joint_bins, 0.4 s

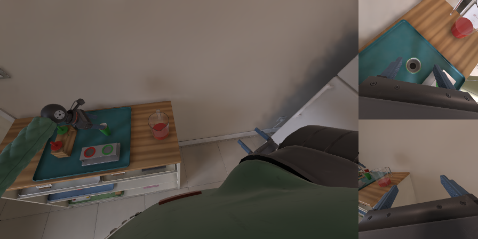R joints -44 -6 45 128 109 -47 91, 309 -496 175, 99 15 -7, 16 -99 6, 110. L joints 31 46 -45 106 71 -66 147, 727 195 149, 17 -53 -83, -95 -31 0, 80. Torso joints 916. Base. Camera 122 -28 825, 53 -24 -81, -41 -91 0

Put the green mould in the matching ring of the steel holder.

128 128 128 128 128 128 128 255 128 128 127 129 126 127 128 185 128 128 128 128
